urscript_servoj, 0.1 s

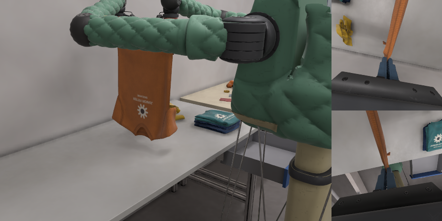R joints 93 30 -76 126 100 -100 98, 543 13 1303, 0 0 -100, 0 -100 0, 4. L joints 91 22 -78 82 89 -103 -121, 880 13 1304, 0 0 -100, 0 100 0, 4. Torso joints 840. Base. Camera -353 1113 1473, 61 -73 -31, -77 -64 0
servoj([1.6161, 0.5169, -1.3351, 2.2057, 1.7423, -1.7518, 1.7050]) # right
rq_move(246) # right
servoj([1.5953, 0.3871, -1.3529, 1.4240, 1.5499, -1.7942, -2.1066]) # left
rq_move(247) # left
set_torso([0.840])
set_base([0.000, 0.000, 0.0000])

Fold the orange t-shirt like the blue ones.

servoj([1.6102, 0.5891, -1.3241, 2.2394, 1.7526, -1.7608, 1.6672]) # right
servoj([1.6007, 0.3330, -1.3600, 1.3918, 1.5482, -1.7874, -2.0851]) # left
set_base([0.000, 0.000, -0.0001])
